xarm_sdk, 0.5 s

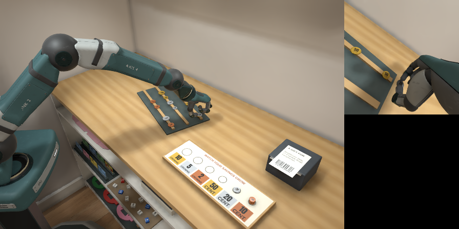R 681 289 43, 0 0 -100, 92 40 0, 7, tips 17 31 106, 18 61 108, 7 43 67. Camera 605 -563 694, -3 80 -60, 100 0 -6
arm.set_servo_cartesian([681.1, 288.7, 43.4, 179.7, -0.1, 113.6])
arm.set_gripper_position(60)
arm.move_thumb(17.3, 30.6, 106.4)
arm.move_index(17.9, 61.4, 108.1)
arm.move_middle(6.7, 43.4, 67.3)

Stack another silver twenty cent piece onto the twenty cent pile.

arm.set_servo_cartesian([709.1, 170.3, 44.1, 180.2, 0.2, 103.2])
arm.set_gripper_position(42)
arm.move_thumb(17.0, 31.4, 105.7)
arm.move_index(18.0, 59.0, 107.0)
arm.move_middle(6.7, 44.4, 66.3)
